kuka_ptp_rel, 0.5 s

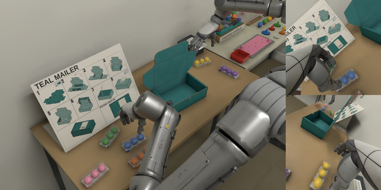R joints 62 45 -62 57 114 -67 -74, 728 -275 98, 0 0 -100, 7 100 0, 104, tips 8 -16 130, 25 119 132, 6 119 132, -12 119 128. L joints 0 56 -28 136 17 -74 55, 473 330 111, 0 0 -100, -100 -2 0, 49, tips 13 -18 134, 25 -84 135, 6 -84 136, -11 -84 131. Torso joints 804. Base. Camera -121 698 916, 61 -41 -68, -56 -83 0

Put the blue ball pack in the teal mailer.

R: PTP_REL {A1 -0.02, A2 0.07, A3 0.00, A4 0.13, A5 0.00, A6 0.04, A7 0.05}
L: PTP_REL {A1 -0.58, A2 -0.75, A3 0.48, A4 -0.29, A5 -1.34, A6 -1.09, A7 1.81}
L: GRIP(49.7)
